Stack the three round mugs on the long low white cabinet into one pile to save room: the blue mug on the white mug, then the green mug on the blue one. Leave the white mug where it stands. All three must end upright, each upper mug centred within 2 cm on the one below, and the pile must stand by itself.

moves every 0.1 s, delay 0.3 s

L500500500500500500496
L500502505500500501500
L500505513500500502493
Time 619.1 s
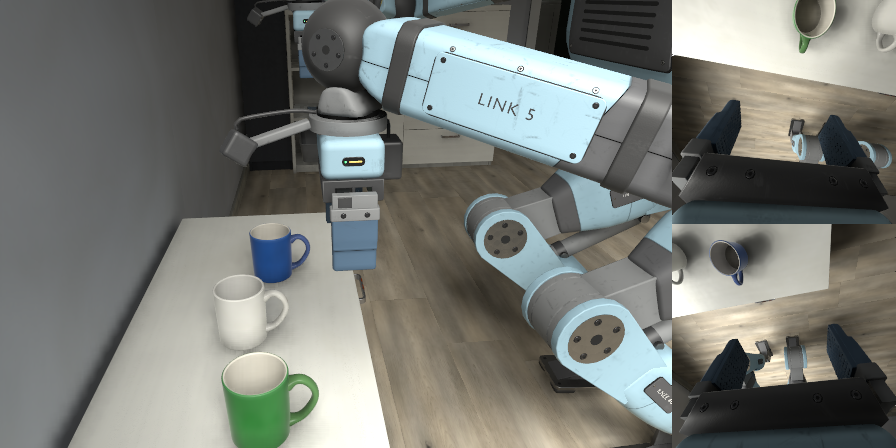C524 R489532510500600500492500600094e540504594 L505552365500600500492500600094e593526322

L500511526500500505500
L499515539499500508496
L499518547499500510500
L499519550499500512496
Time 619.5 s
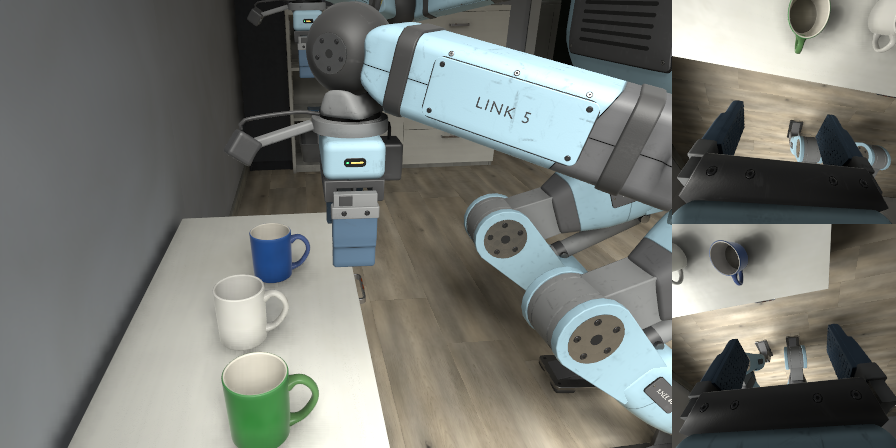C524 R489532510500600500492500600094e540504594 L505555372496600500492500600087e593529324

L498519550499500513500
L499519550499500514497
L499519550499500515500
L499519551499500515496
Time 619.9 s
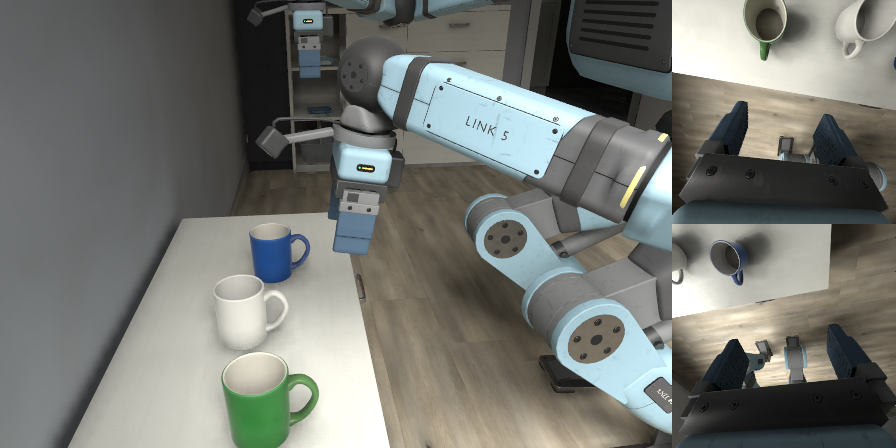C524 R489532510500600500492500600094e540504594 L505563393479598498492500600079e590538331

L498519551499500516500e494520525
L498519550499500516496
L498518550499500515500
L498519550499500515497
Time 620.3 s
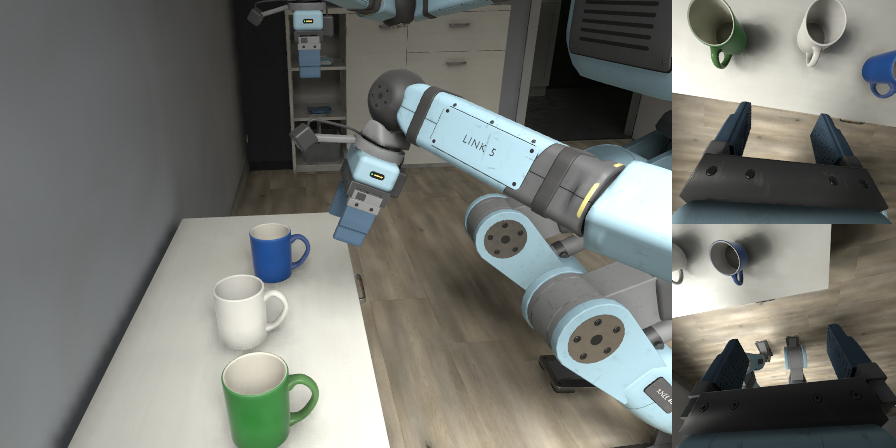C524 R489532510500600500492500600094e540504594 L504572416456590496492500600072e588547342

L498520550499500514500e495519535
L497520549499500513496e494517536
L496521549499500513500e495517538
L495522549499500512496e495516541
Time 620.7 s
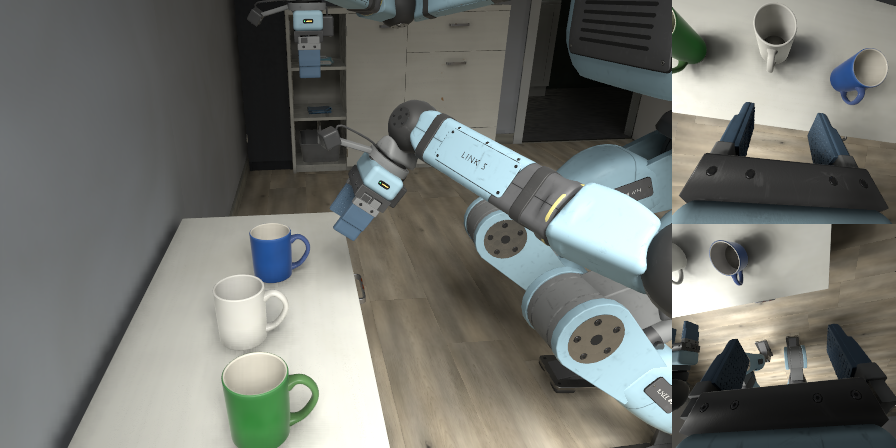C524 R489532510500600500492500600094e540504594 L503580438437578495491500600065e586557357

L494523547499500508500e494512542
L492525545499500505497e493509542
L490524538
L488523529500500500496
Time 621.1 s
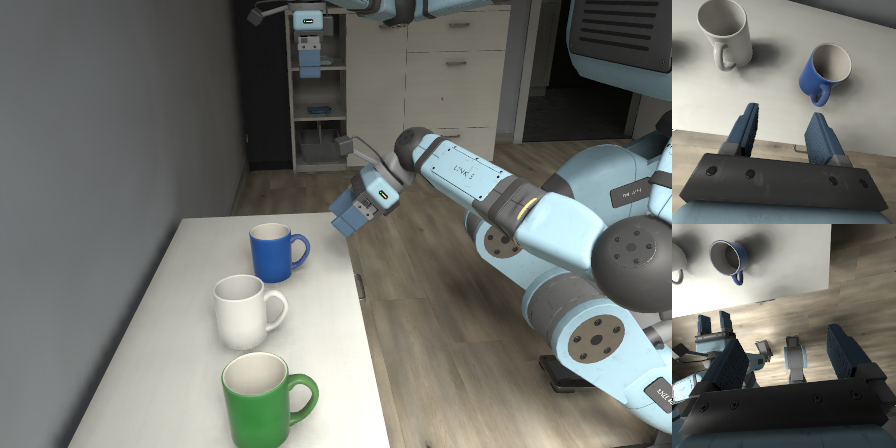C524 R489532510500600500492500600094e540504594 L501590460425566493491500600057e583563375

L488519517
L489513507
L492507501
hold
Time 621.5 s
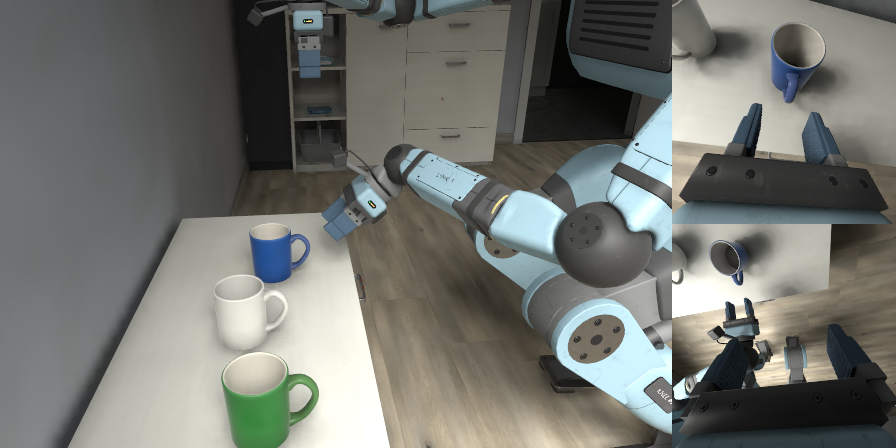C524 R489532510500600500492500600094e540504594 L496600474424564493491500600050e581565390

hold
L500500499
hold
L499501500
L496504500
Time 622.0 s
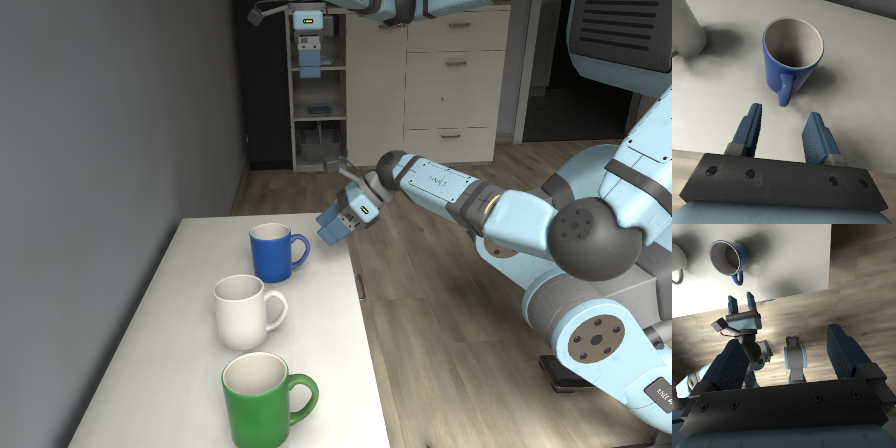C524 R489532510500600500492500600094e540504594 L494601474424564493491500600050e580565391

L491507499
L485513498
L481516499500501500500e492495507
L483515499e492495507
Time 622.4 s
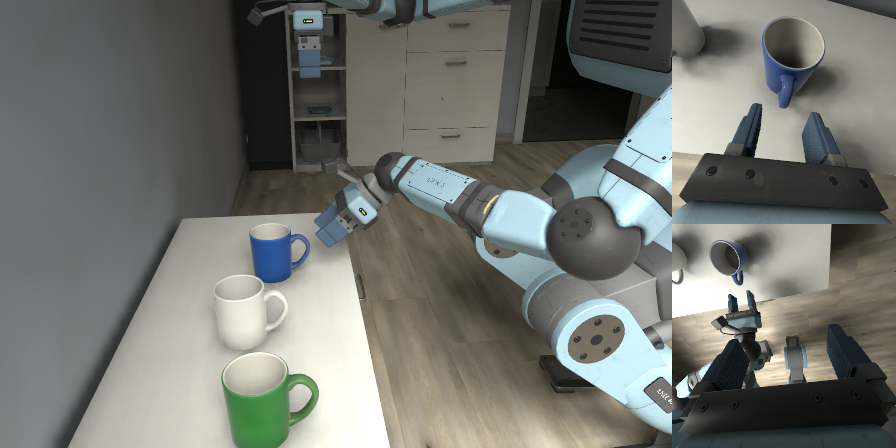C524 R489532510500600500492500600094e540504594 L492603474424564493491500600050e580565392

L486513499e495496507
L490509499
L494505499
L497502500
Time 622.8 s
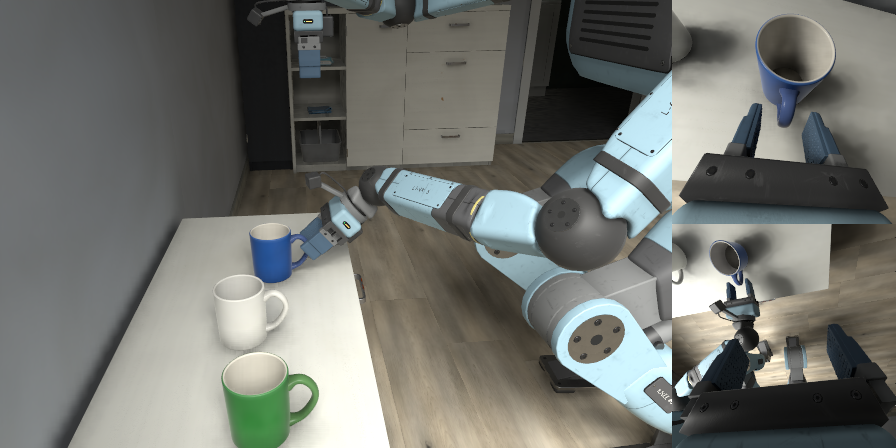C524 R489532510500600500492500600094e540504594 L485610474424564494492500600050e577563396

hold
hold
L500500500500500500460
L500500500500500500460
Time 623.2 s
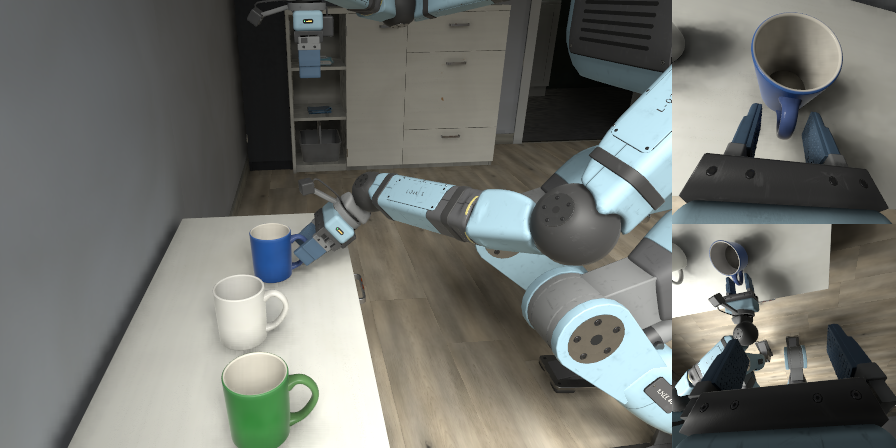C524 R489532510500600500492500600094e540504594 L483611474424564494492500600050e576563397

L500500500500500500460
L500500500500500500460
L500500500500500500475
hold
hold
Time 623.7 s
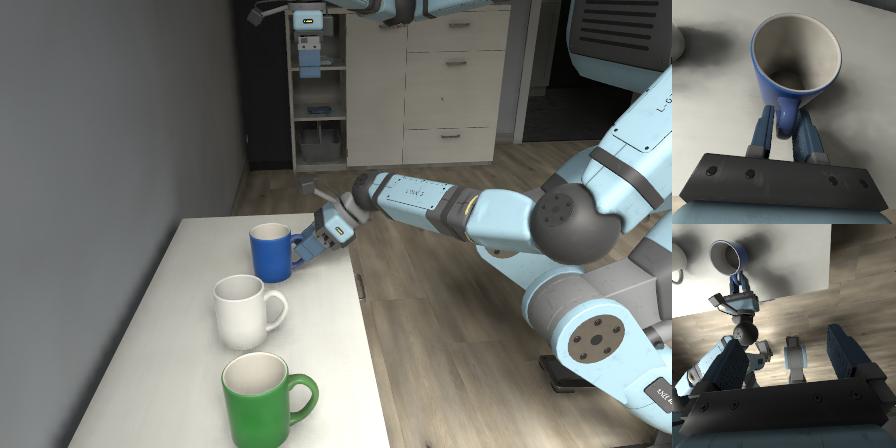C524 R489532510500600500492500600094e540504594 L483611474424564494492500600014e576563397

hold
L500493497
L500483494
L498469490
L498459485e494492477
L497456478e494490472
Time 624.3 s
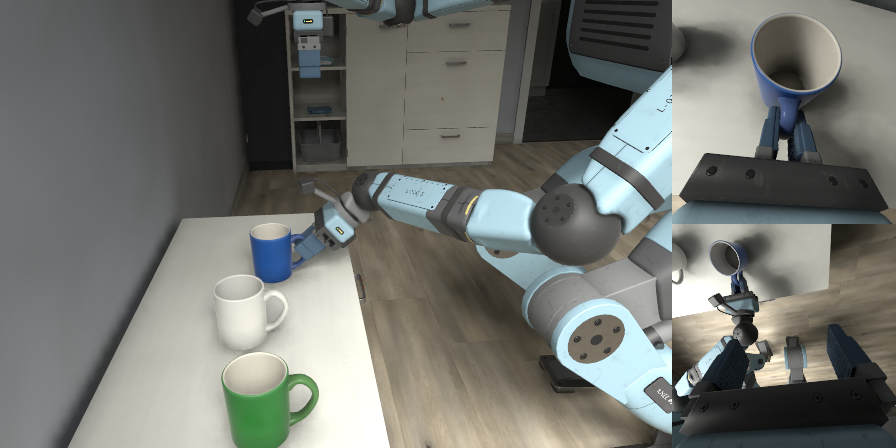C524 R489532510500600500492500600094e540504594 L483609473424565494492500600014e576562395

L496456472e496489469
L496462465e498489466
L495470459e501490463
L494480453e505490462
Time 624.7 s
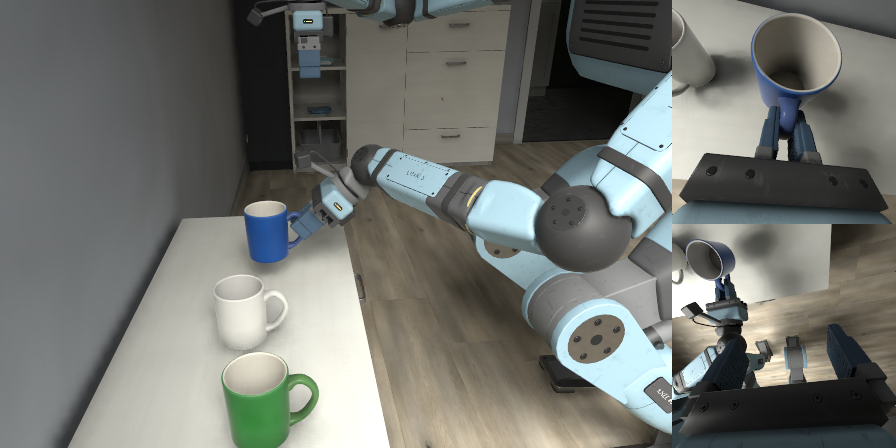C524 R489532510500600500492500600094e540504594 L482592465424565494492500600014e574558383

L494489450e509490461
L494495450e512491463
L495499453e512492467
L496503460e511494473
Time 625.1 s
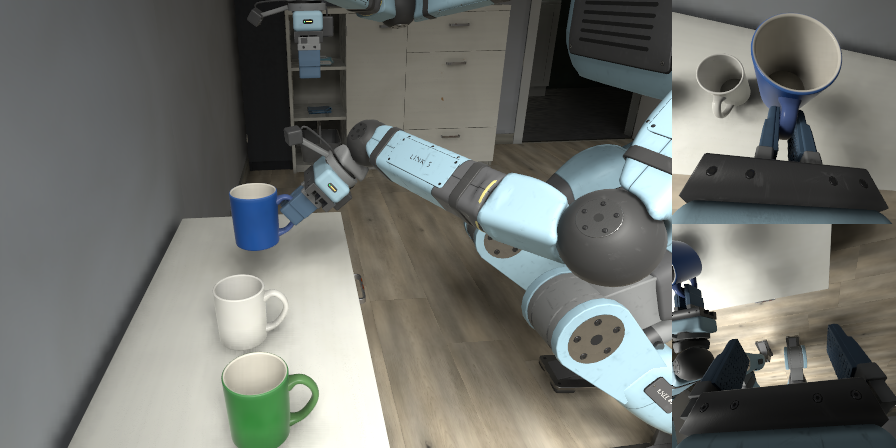C524 R489532510500600500492500600094e540504594 L480581446424565494492500600014e576554366

L497506470e510496481
L498508482e507499490
L499508491e504500496
hold
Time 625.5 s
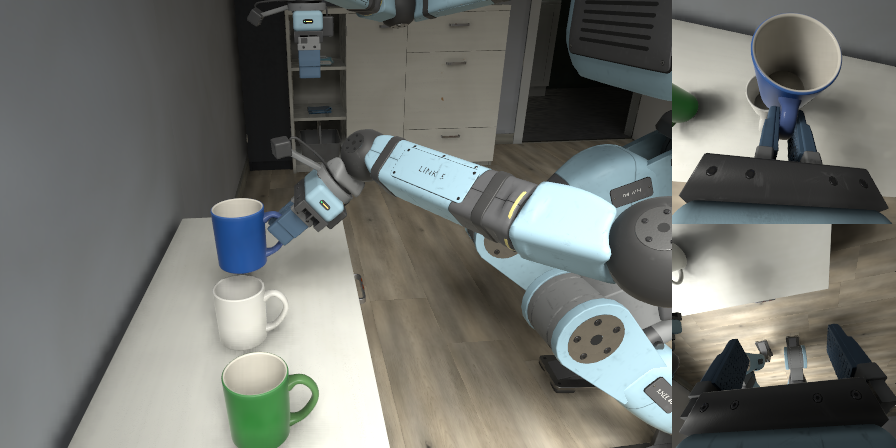C524 R489532510500600500492500600094e540504594 L478581427424565494492500600014e581551354

L500500499
L500499500500500502500
hold
hold
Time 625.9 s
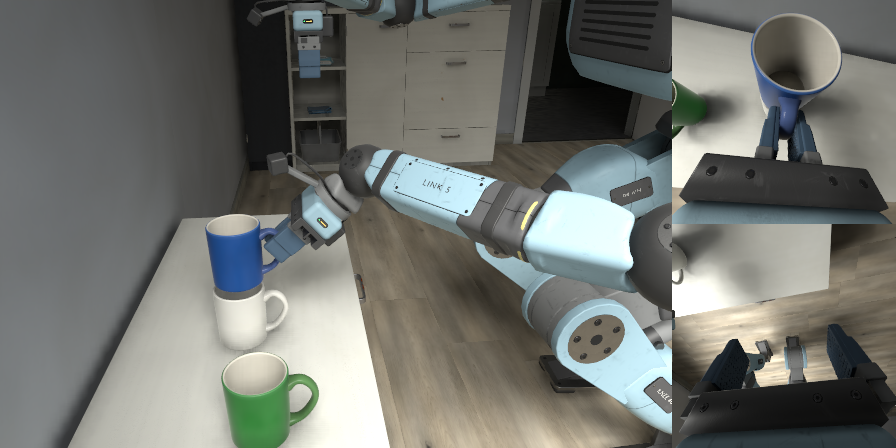C524 R489532510500600500492500600094e540504594 L478584423424565494492500600014e582551353

L500504500
L500509500
L500509500
L500505500
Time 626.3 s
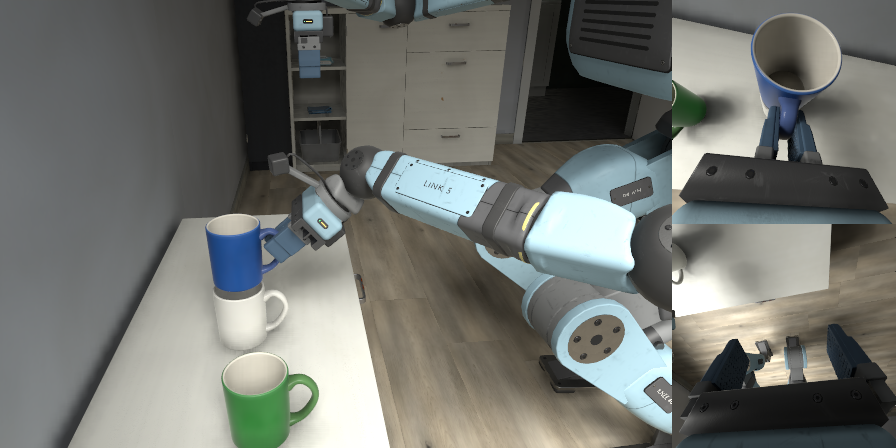C524 R489532510500600500492500600094e540504594 L477584423423564494492500600014e582552353

L501502500
L500501500500500500536
hold
hold
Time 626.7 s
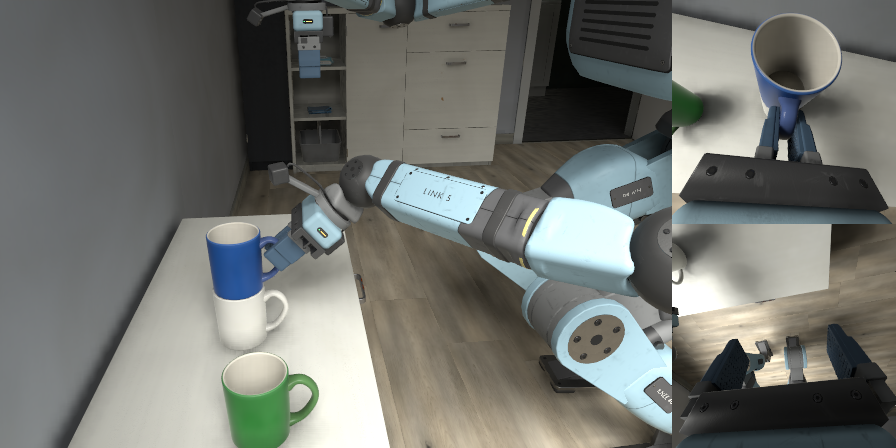C524 R489532510500600500492500600094e540504594 L477588423423564494492500600014e583553354

hold
hold
hold
hold
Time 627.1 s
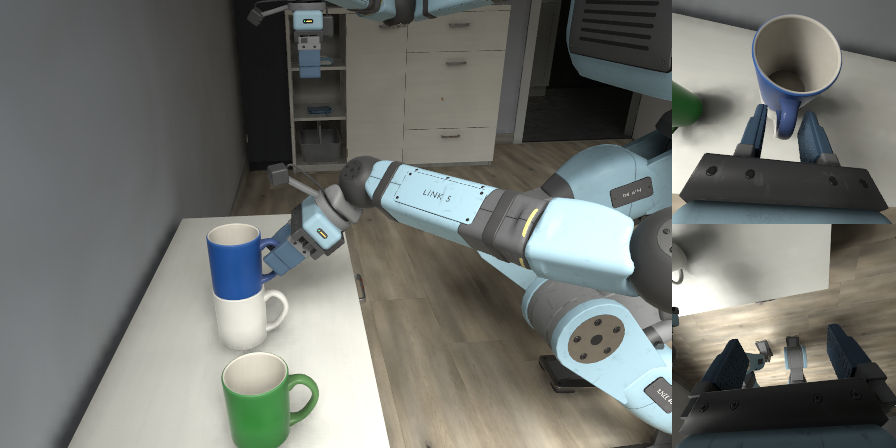C524 R489532510500600500492500600094e540504594 L477588423424564494492500600050e583553354

hold
L508499501
L518498501
L531498500e516503486
L541498496e522502480
L539502481e528498473
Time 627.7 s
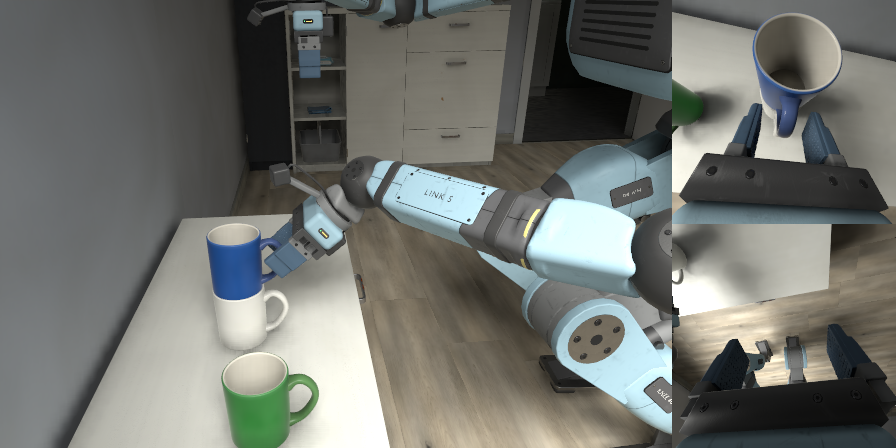C524 R489532510500600500492500600094e540504594 L481588423423564494492500600050e585553353

L531506465e531493466
L522509456e530488465
L515510452e528484466
L513510450e527481468
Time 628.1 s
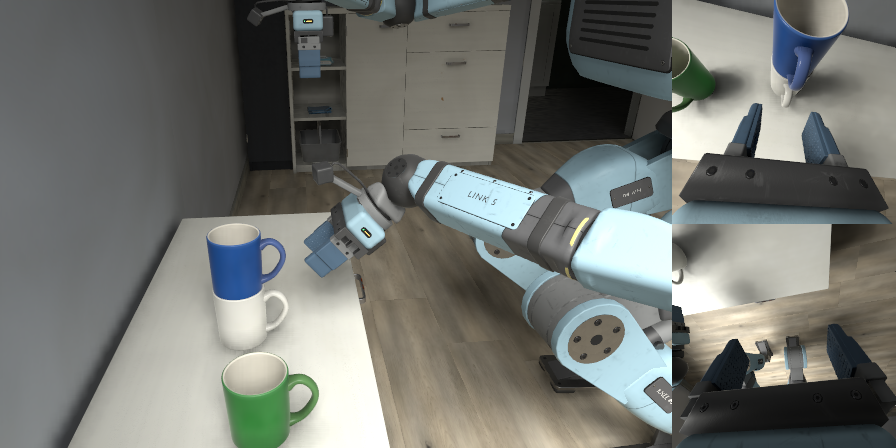C524 R489532510500600500492500600094e540504594 L497588415423564494492500600050e597552341

L512511450
L510512451
L507513454
L501514463
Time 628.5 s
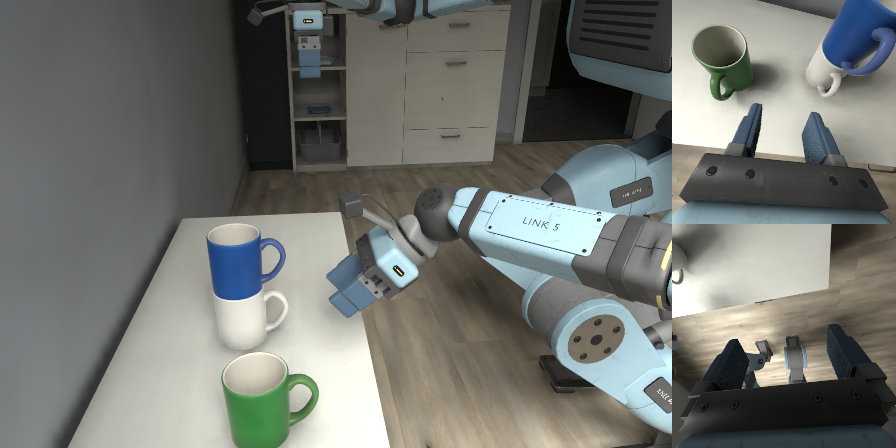C524 R489532510500600500492500600094e540504594 L503592396423564494492500600050e609545327

L495515473
L492512484
L493508494e494499501
L496504499e495499501
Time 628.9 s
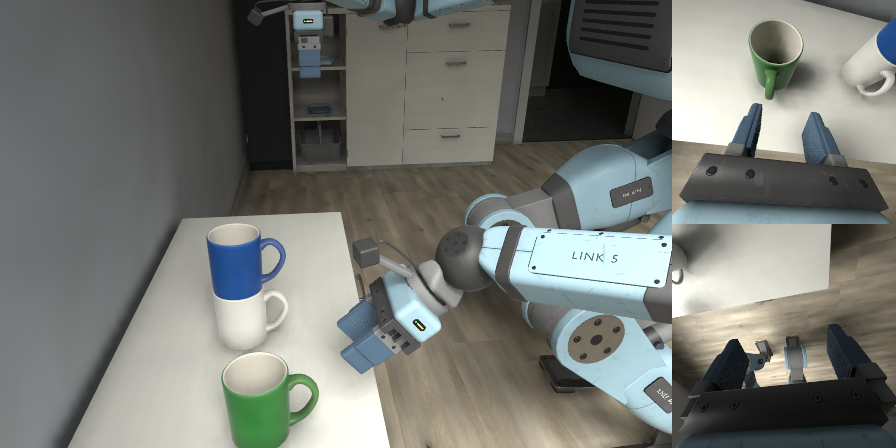C524 R489532510500600500492500600094e540504594 L504599376423564494492500600050e615540321

hold
hold
hold
L496504500
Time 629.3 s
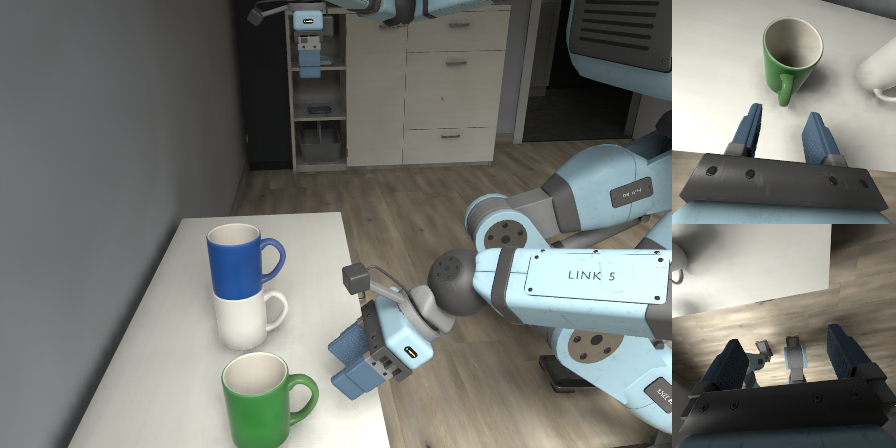C524 R489532510500600500492500600094e540504594 L502601375423564494492500600050e614540321

L491507500
L485512499
L481516498
L482516498
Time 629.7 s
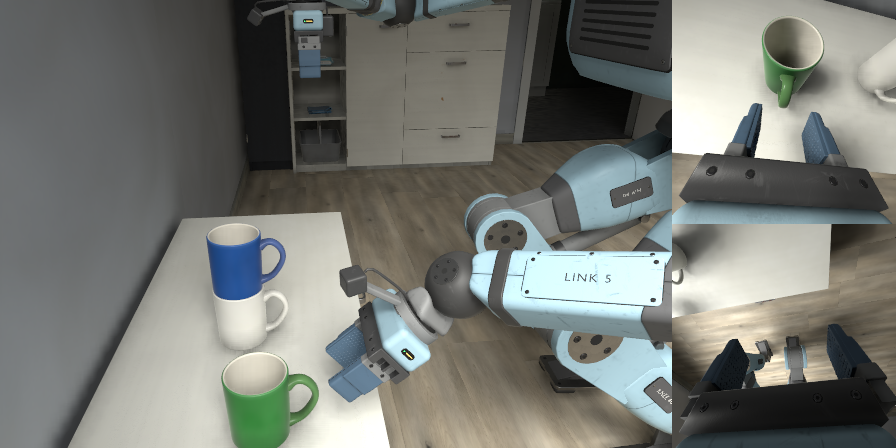C524 R489532510500600500492500600094e540504594 L500603375424564494492500600050e613541322

L485513499
L489509499
L493505500
L497502500
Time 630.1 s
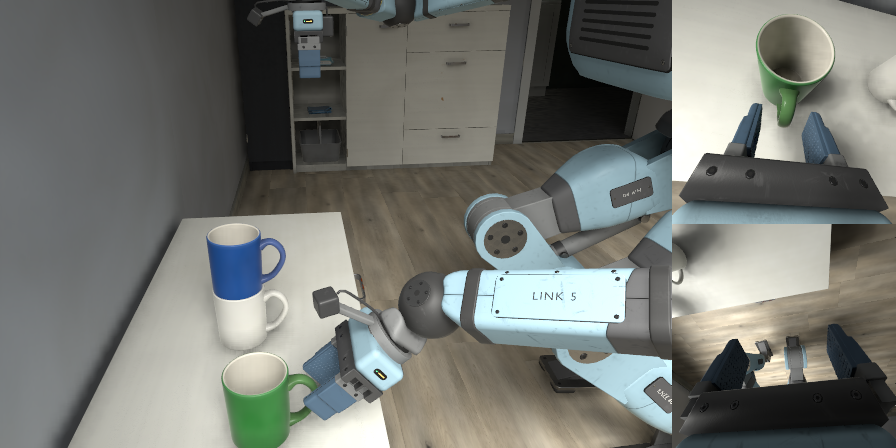C524 R489532510500600500492500600094e540504594 L493610374423564494492500600050e608545327

hold
hold
L500500500500500500460
L500500500500500500460
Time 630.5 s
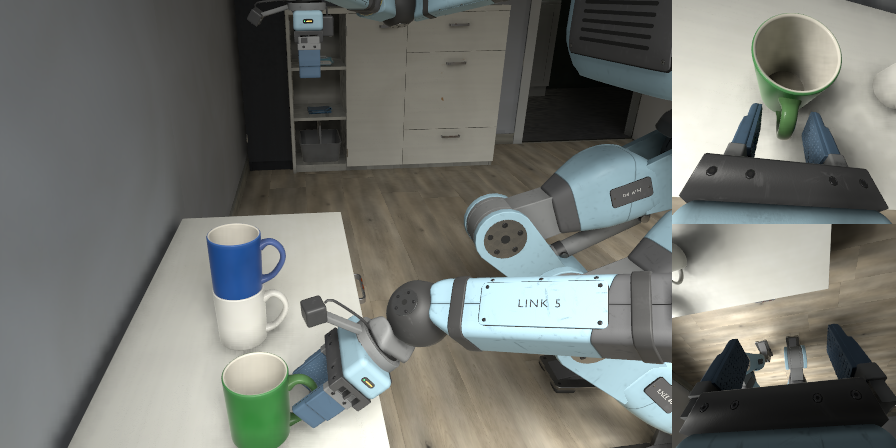C524 R489532510500600500492500600094e540504594 L491611374423564494492500600050e607546329

L500500500500500500460
L500500500500500500475
hold
hold
hold
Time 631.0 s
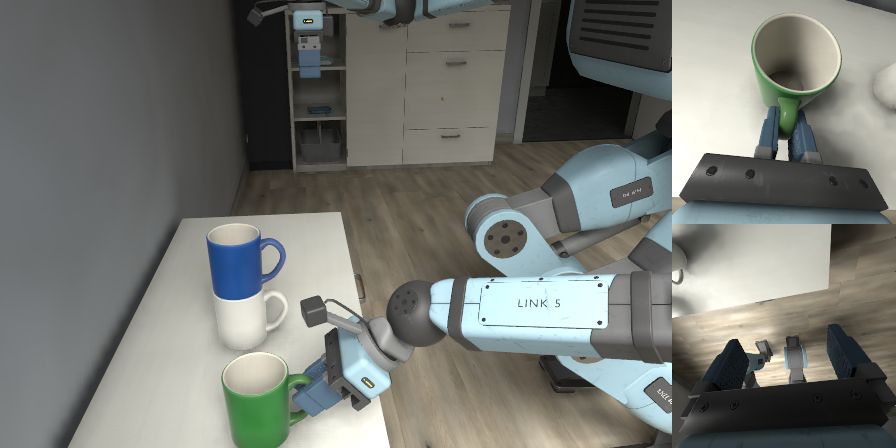C524 R489532510500600500492500600094e540504594 L491611374423564494492500600014e607546329

hold
L500493501
L499484503
L498469505e496487491
L498458508e495483488
L497452510
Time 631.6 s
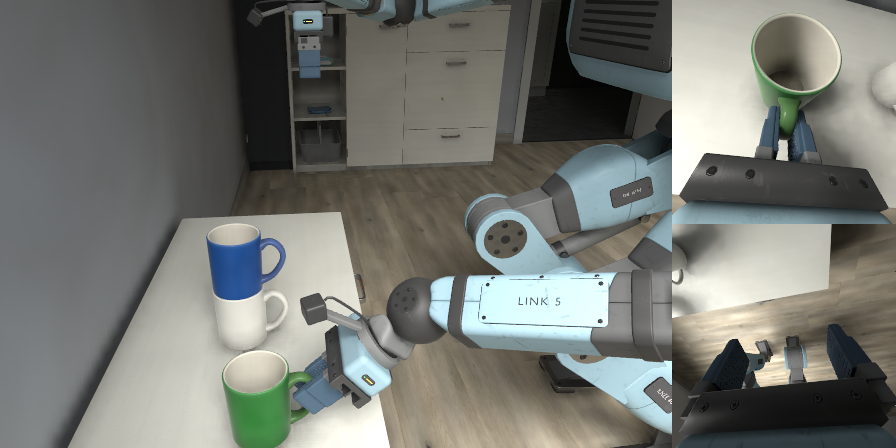C524 R489532510500600500492500600094e540504594 L491608375424565494492500600014e606545328

L497451511
L496451513
L495452516e488487497
L494454519e485488500
